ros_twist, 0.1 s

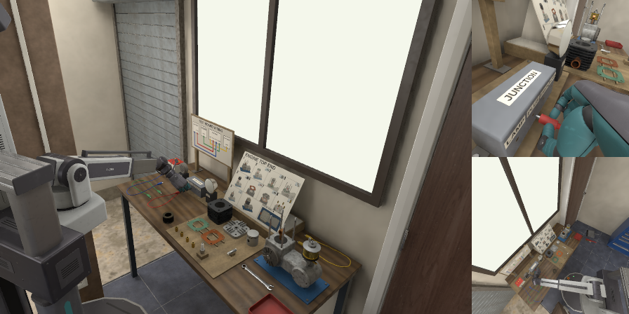R 737 -109 796, 44 -18 -88, -37 -93 0, 0, tips 18 36 104, 19 58 104, 7 33 70, -8 29 64, -17 31 57. Base. Camera -615 -978 1729, 84 35 -40, 40 -92 4

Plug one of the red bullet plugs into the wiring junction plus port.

twist: {linear: {x: 0.015, y: -0.011, z: 0.003}, angular: {x: 0.00, y: 0.00, z: 0.00}}
gripper: {position: 0.000}
thumb: {thumb_x: 0.000, thumb_y: 0.000, thumb_z: 0.000}
index: {index_x: 0.000, index_y: 0.000, index_z: 0.000}
middle: {middle_x: 0.000, middle_y: 0.000, middle_z: 0.000}
ring: {ring_x: 0.000, ring_y: 0.000, ring_z: 0.000}
little: {little_x: 0.000, little_y: 0.000, little_z: 0.000}
cmd_vel: {linear: {x: 0.000, y: 0.000}, angular: {z: 0.00}}
